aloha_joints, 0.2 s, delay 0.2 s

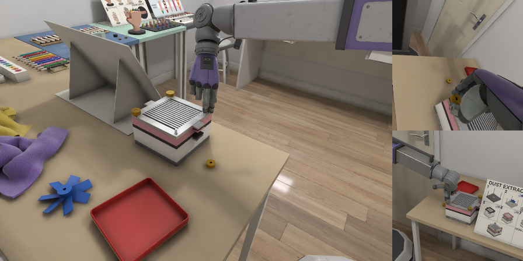R joints 9 81 208 29 -103 -127, 656 -15 880, 1 0 -100, -49 87 -1, 17, tips 15 31 121, 24 62 123, 6 63 122, -8 29 64, -17 31 56. Torso joints 695. Base. Camera 391 517 1216, 40 -71 -58, -85 -52 5
[0.155, 1.406, 0.208, 0.506, -1.798, -2.224, 0.18, 0.015, 0.031, 0.121, 0.024, 0.062, 0.123, 0.006, 0.063, 0.122, -0.008, 0.029, 0.064, -0.017, 0.031, 0.056, 0.695, 0.000, 0.000, 0.000]

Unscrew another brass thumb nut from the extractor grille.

[0.113, 1.412, 0.233, 0.388, -1.934, -2.469, 0.02, 0.015, 0.048, 0.115, 0.022, 0.053, 0.120, 0.006, 0.054, 0.119, -0.008, 0.029, 0.062, -0.016, 0.031, 0.057, 0.695, 0.000, 0.000, 0.000]
